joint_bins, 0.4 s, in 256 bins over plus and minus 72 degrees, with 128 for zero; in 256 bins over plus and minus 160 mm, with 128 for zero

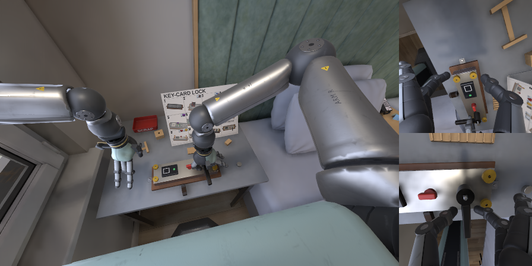R joints 104 20 -117 124 -68 0 -83, 391 -95 87, 1 -6 -100, 5 -100 6, 30, tips 0 -24 145, 23 92 138, 0 24 146, -23 93 137. L joints 118 40 -122 125 -67 10 -28, 436 191 154, 0 0 -100, 95 -32 0, 59, tips 0 39 145, 23 -100 131, 0 -38 147, -23 -99 132. Torso joints 650. Base. Camera 130 -15 657, 63 -13 -77, -20 -98 0

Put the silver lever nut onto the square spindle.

130 129 130 130 127 131 129 64 128 128 128 128 134 123 128 128 128 128 132 124 128 128 128 128 128 128 128 120 128 128 128 128 128 128 128 128 128 128 128 128 128 128 128 128
